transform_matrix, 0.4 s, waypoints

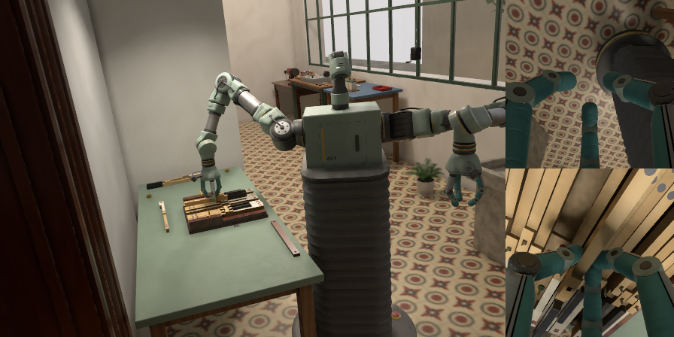R -69 -575 81, 7 0 -100, -91 -41 -6, 6, tips 0 -15 146, 6 7 143, -5 7 143. L 370 331 220, 0 0 -100, 52 -85 0, 31, tips 0 24 147, 20 -12 147, -21 -12 147. Base. Camera 1597 -23 771, -93 -20 -31, -17 98 -12
right matrix: 0.405 -0.912 0.066 -0.069 -0.914 -0.406 -0.001 -0.575 0.027 -0.060 -0.998 0.081; gripper: 0.006; thumb: 0.000 -0.015 0.146; index: 0.006 0.007 0.143; middle: -0.005 0.007 0.143
left matrix: 0.855 0.519 0.000 0.370 0.519 -0.855 0.001 0.331 0.001 -0.001 -1.000 0.220; gripper: 0.031; thumb: 0.000 0.024 0.147; index: 0.020 -0.012 0.147; middle: -0.021 -0.012 0.147
base: 0.000 0.000 0.000

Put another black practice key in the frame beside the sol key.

right matrix: 0.405 -0.912 0.066 -0.069 -0.914 -0.406 -0.001 -0.576 0.028 -0.060 -0.998 0.080; gripper: 0.000; thumb: 0.000 0.004 0.136; index: -0.009 -0.005 0.131; middle: 0.010 -0.006 0.131
left matrix: 0.854 0.519 0.001 0.370 0.519 -0.854 0.000 0.331 0.001 0.000 -1.000 0.220; middle: -0.020 -0.012 0.147
